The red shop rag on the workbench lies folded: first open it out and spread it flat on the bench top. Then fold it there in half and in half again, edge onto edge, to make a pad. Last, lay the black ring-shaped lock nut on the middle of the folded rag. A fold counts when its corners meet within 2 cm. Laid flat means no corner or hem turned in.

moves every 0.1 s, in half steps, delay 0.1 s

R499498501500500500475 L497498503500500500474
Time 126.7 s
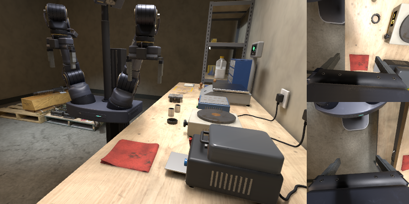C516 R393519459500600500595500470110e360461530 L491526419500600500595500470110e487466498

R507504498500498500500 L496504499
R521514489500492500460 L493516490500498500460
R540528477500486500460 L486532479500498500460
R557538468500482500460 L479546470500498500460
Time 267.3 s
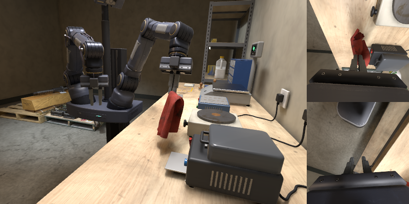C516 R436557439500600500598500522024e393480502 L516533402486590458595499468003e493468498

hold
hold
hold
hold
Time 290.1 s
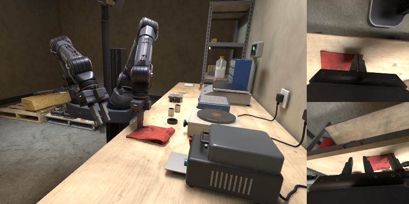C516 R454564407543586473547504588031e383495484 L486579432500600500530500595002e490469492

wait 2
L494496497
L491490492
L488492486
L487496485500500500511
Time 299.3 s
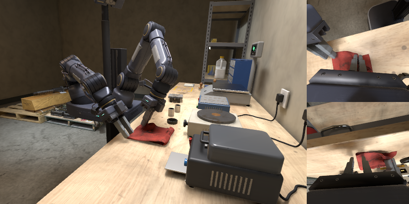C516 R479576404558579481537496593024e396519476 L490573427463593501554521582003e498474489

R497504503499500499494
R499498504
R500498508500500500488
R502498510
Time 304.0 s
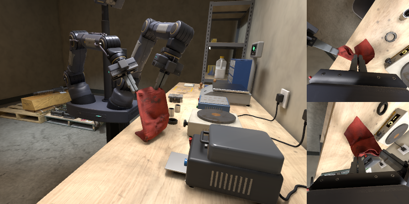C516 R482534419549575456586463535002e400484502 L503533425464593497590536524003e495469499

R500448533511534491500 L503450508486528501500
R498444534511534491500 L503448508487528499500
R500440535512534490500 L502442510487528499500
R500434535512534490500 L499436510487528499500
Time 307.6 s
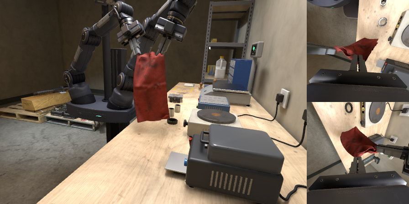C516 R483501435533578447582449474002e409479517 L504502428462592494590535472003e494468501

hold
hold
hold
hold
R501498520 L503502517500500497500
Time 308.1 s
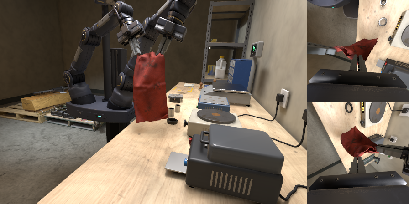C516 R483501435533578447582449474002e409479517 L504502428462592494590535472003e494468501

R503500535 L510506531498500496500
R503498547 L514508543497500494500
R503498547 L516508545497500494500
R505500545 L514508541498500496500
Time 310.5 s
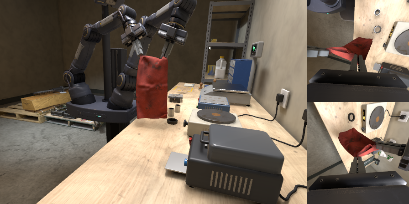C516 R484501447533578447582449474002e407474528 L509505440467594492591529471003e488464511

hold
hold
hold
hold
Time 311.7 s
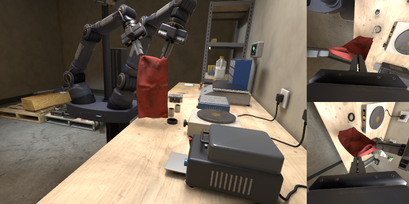C516 R484501447533578447582449474002e407474528 L509505440467594492591529471003e488464511

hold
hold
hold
R496516499 L497514497
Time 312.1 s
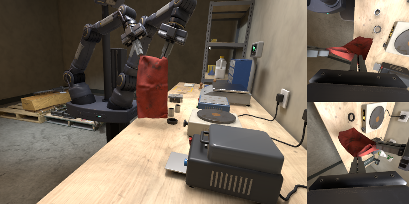C516 R484501447533578447582449474002e407474528 L509505440467594492591529471003e488464511

R494532489 L494532489
R489540474 L489540474
R484540461 L484538461
R481534450 L481534450
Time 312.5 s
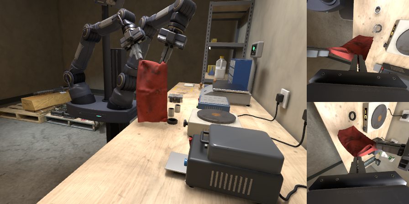C516 R483508443533578447582449474002e406474526 L507512436467594492591530471003e490465508

R480526446 L481526444
R478522441 L479522440
R478524441 L478522441
R478526439 L477526440e524524454
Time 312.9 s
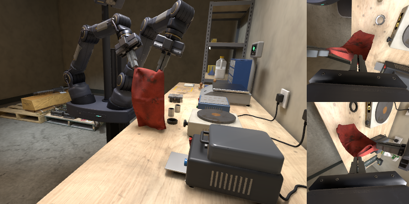C516 R479515431533578447582449474002e406478517 L503518423467594492591530471003e494468499

R478528439 L478528439
R478530439 L481530438
R478534439 L476534437
R479538440 L477540440
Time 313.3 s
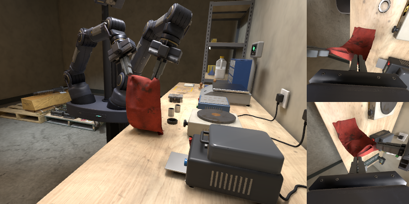C516 R475521417533578447582449474002e406484507 L499525409467594492591530471003e498474488

R479544443 L478544444
R483550451 L483550451
R483556457 L486556457
R483558460 L486558459
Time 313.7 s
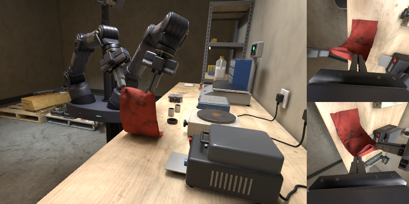C516 R471532404533578447582449474002e406491498 L495536397467594492591530471003e499481477

R484558461 L486556459
R488548469 L489546468
R491534478 L491534478
R494516492 L495516490
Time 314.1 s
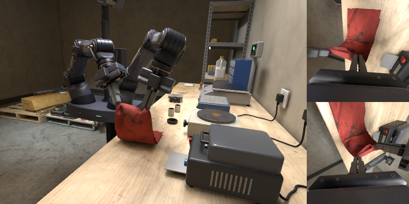C516 R468544396533578447582449474002e406498492 L493547388467594492591530471003e499487470

R497504500 L497504500
hold
hold
hold
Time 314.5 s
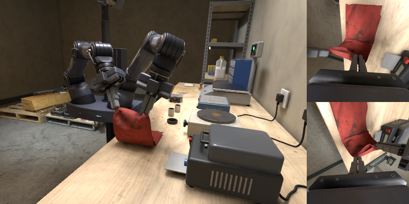C516 R468545395533578447582449474002e406498492 L492549388467594492591529471003e499487470

R502482513 L503482514500498500500
R505464527497496500500 L507464528500494500500
R509442541496492502500 L512442546500492500500
R510430548494492503500 L515430557503490500500
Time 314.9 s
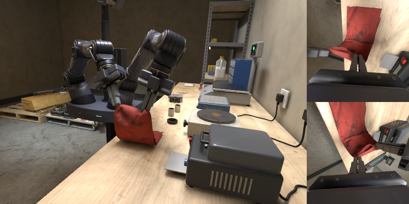C516 R469540398534578447583449477002e405493496 L493544391467594491592530474003e499482475

R513424550494490503500 L516422562504488501500
R513424550492488503500 L515422563504486501500
R510424545489482503500 L509424563504480501500
R506426541487478505500 L504424564504476504500
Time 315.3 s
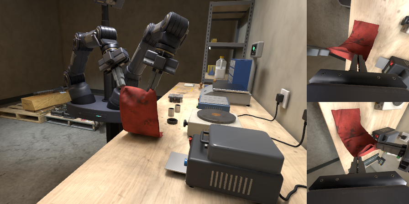C516 R472524408536576445585450487002e403484504 L497528404468594490594531484003e497474488

R500428535486472506500 L501426564506470505500
R498434531483470506500 L498430561507466504500
R495438526482468508500 L495436558507464504500
R492444523481468509500 L489442556507464504500
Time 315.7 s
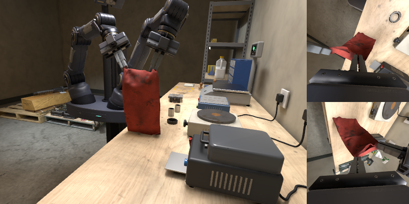C516 R473511415543572446588453507002e398479507 L497514416467594487594534504003e493468498

R488456519482468508500 L484454553509464505500
R484470518480468506500 L474466549509462505500
R481482515480468506500 L466480542507464504500
R476490514482468508500 L462488541507464504500
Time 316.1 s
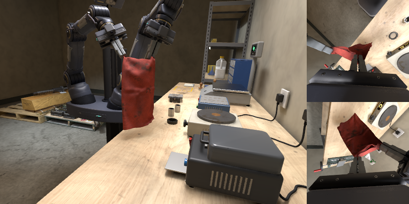C516 R470502419553567447585462537002e388473510 L493504427468593483587536535003e487463513

R476496511482468508500 L458494540507464504500
R476496511482468508500 L459496538507464504500
R475496509482468508500 L459496538507464504500
R474500511482466508500 L456496538507462504500
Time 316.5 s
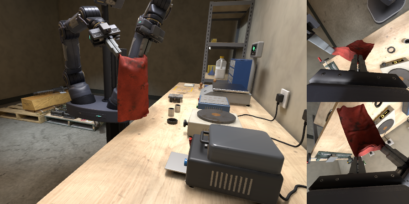C516 R465501420561563452575474561002e378471508 L485503435471593479573536558003e483461524

R474502511482466508500 L453500536507462504500e472496545
R474506511482468508500 L450504533507462504500e469498542
R476510511482468508500 L449508529506464505500
R476512511480468506500 L447510527506464505500
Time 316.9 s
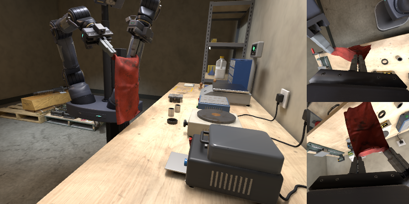C516 R460502422568561460559487580002e369471506 L475504442474594477552534578003e477461534

R476512511482470508500 L450510527507466504500
R476512511483472506500 L451510526507466504500
R481510509487476505500 L461508521504474504500
R486506506492484503500 L472506515503482503500
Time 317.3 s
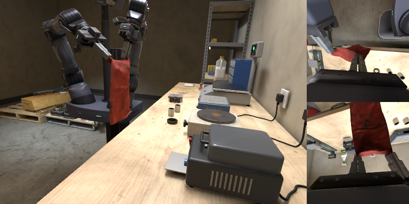C516 R455505424573560467540501591002e361473503 L464507447478594475530531590003e472461540

R495502506494492503500 L488502508501490501500
R499500504
hold
hold
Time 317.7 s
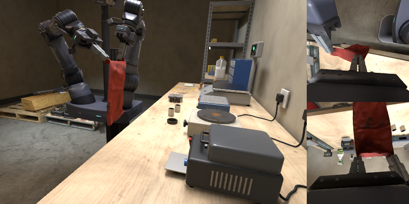C516 R454506424574560469535504593002e361473503 L462507448478594475524530592003e471461541

L499498504
hold
hold
hold
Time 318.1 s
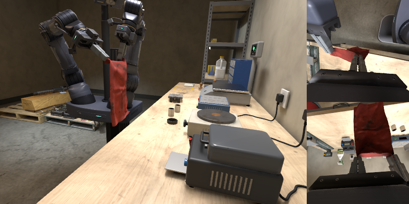C516 R454506424574560469536504593002e361473503 L462507448478594475525530592003e471461541

hold
hold
hold
hold
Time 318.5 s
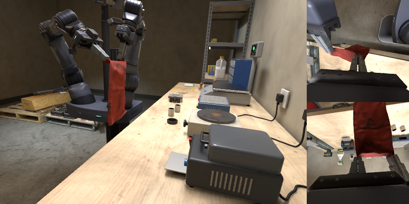C516 R454506424574560469536504593002e361473503 L462507448478594475525530592003e471461541

hold
hold
hold
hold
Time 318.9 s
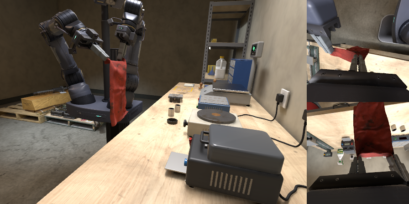C516 R454506424574560469536504593002e361473503 L462507448478594475525530592003e471461541

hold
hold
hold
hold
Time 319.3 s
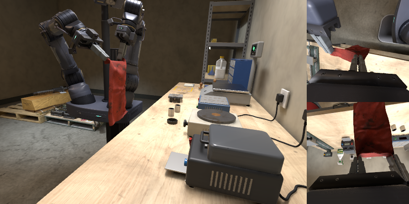C516 R454506424574560469536504593002e361473503 L462507448478594475525530592003e471461541

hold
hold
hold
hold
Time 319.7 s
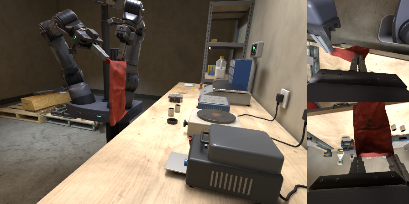C516 R454506424574560469536504593002e361473503 L462507448478594475525530592003e471461541

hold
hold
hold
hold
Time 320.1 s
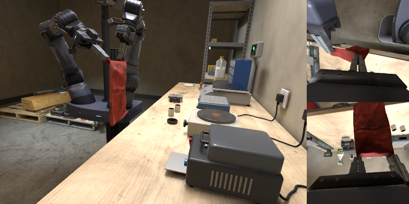C516 R454506424574560469536504593002e361473503 L462507448478594475525530592003e471461541

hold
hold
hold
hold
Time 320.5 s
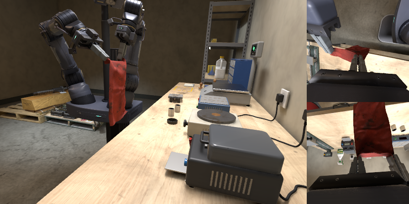C516 R454506424574560469536504593002e361473503 L462507448478594475525530592003e471461541

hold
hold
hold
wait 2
R500518503 L499516501
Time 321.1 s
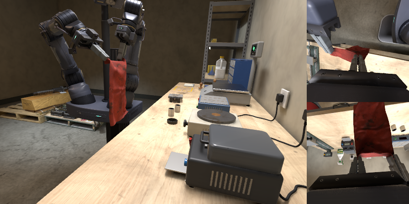C516 R454506424574560469536504593002e361473503 L462507448478594475525530592003e471461541

R500538503 L500538503
R501556501 L504560501
R506566500 L507570501
R515572498 L515574498
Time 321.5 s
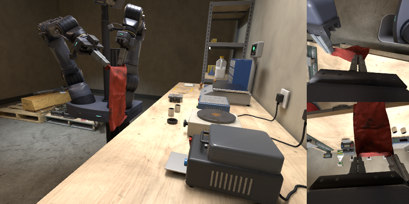C516 R455515424574560469536504593002e360475500 L463517448478594475525530592003e471461541

R527566495 L525570493
R538564492 L538566492
R543556488 L545558490
R549548488 L549550488
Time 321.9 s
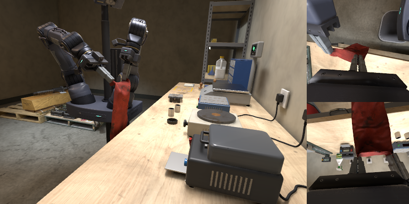C516 R460528422574560469535504593002e363479495 L468531446478594475525530592003e473461538

R552542485 L552546485
R555538485 L555540485
R555534485 L555534485
R555530485 L556528484
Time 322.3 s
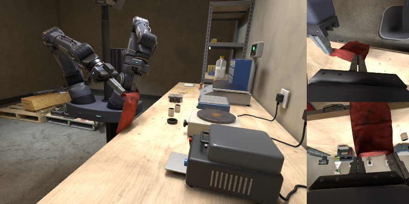C516 R471538419574560469535504593002e372486489 L479541443478594475525530592003e477460530

R550524487 L553524487
R546516488 L546516488
R539508490 L538508492
R534504490 L535504492
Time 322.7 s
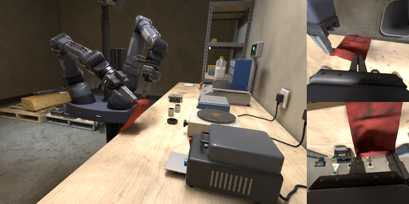C516 R484544415574560469535504593002e385494485 L492547439478594475525530592003e482461522

R534502493 L535504492
R535500492 L538502489
R536500490 L536500490
R536500490 L535500492
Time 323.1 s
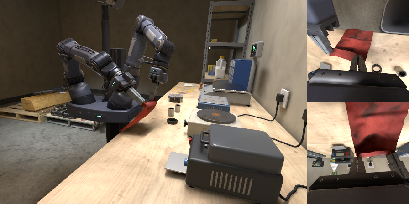C516 R492545412574560469535504593002e394500484 L500548436478594475525530592003e485462517

R535500492 L535500492
R535500492 L536500490
R536502490 L535500492
R535500492 L534500490
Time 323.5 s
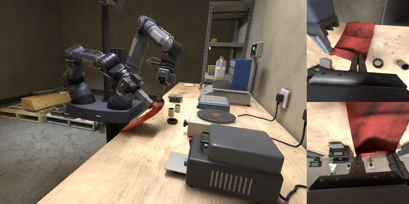C516 R500546410574560469535504593002e403509484 L508549434478594475525530592003e487463512

R529500492 L529500492
R515498498 L517498497
R503498503 L504498501
hold
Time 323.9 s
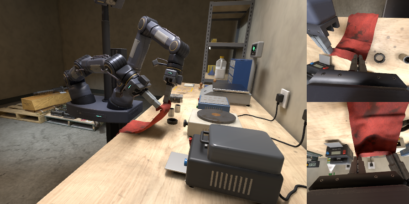C516 R506546408574560469535504593002e410517485 L513549432478594475525530592003e489464510

hold
hold
hold
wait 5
R495486506 L493484505
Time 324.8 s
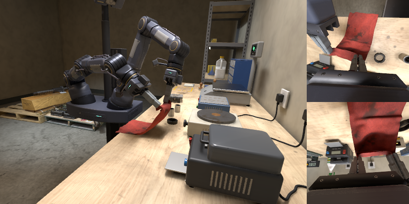C516 R505546408574560469535504593002e410517485 L513549432478594475525530592003e489464510

R489474506 L489472506
R485464508 L488464508
R485464508 L489462506
R488462508 L487460505
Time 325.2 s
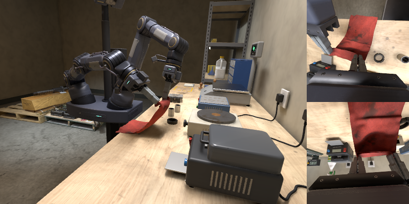C516 R503541409574560469536504593002e408513485 L511543433478594475525530592003e487463513

R486464506 L486460506
R488466508 L488464508
R488470508 L489470506
R492482506 L493480505
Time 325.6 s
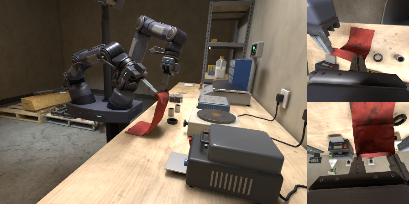C516 R501533409574560469536504593002e406509486 L509536434478594475525530592003e485462516

R496494504
L499498501
hold
hold
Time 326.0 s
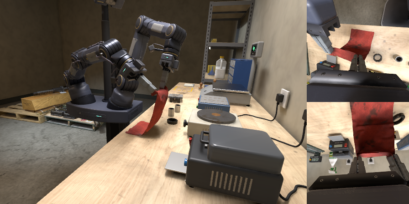C516 R501532409574560469536504593002e406509486 L508534434478594475525530592003e485462516

hold
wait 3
R503518503 L506518500
R508540500 L514538497
R508560497500498500500 L517558494
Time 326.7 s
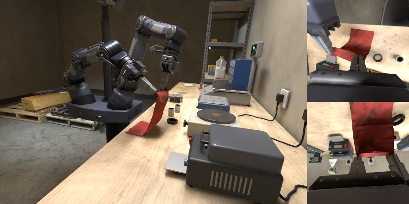C516 R501535409574560469535504593002e406509486 L509537433478594475525530592003e485462516

R501568499501498501500 L513570495
R480572506504498504500 L487570505
R458566516505496507500 L461562516
R444556522505494507500 L447552519
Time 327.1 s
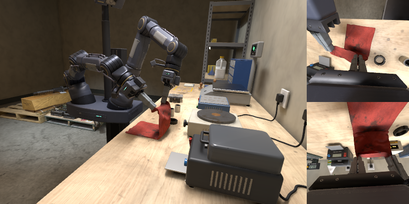C516 R498552410573563472534503594002e401509483 L508553433478594475525530592003e488463511

R444554522506496508500 L447548519
R450552519506496508500 L450546519
R451552517505496507500 L451546520
R455546516503498506500 L457540517
